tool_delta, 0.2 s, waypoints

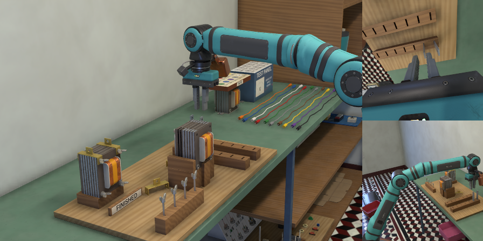R 52 481 1613, 0 100 -1, -86 0 51, 18. Base. Camera 653, -1 31 95, 100 3 0

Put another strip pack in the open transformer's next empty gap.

R489503533500499500500 B500500500
